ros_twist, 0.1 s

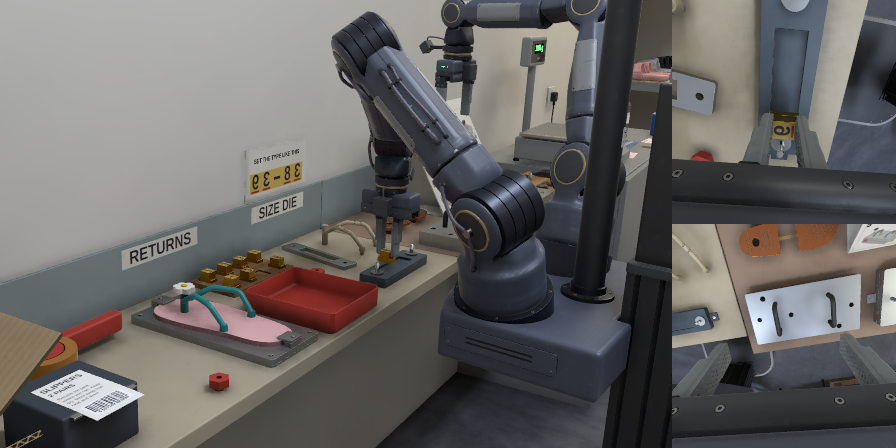R 443 -364 1102, 0 0 -100, 0 -100 0, 110. L 390 -23 861, 0 0 -100, -100 -8 0, 21. Camera -426 1311 1351, 56 -78 -27, -81 -59 4

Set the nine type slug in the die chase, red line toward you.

right_twist: {linear: {x: 0.000, y: 0.000, z: 0.000}, angular: {x: 0.00, y: 0.00, z: 0.00}}
right_gripper: {position: 0.110}
left_twist: {linear: {x: 0.007, y: 0.002, z: -0.029}, angular: {x: 0.00, y: 0.00, z: 0.00}}
left_gripper: {position: 0.000}
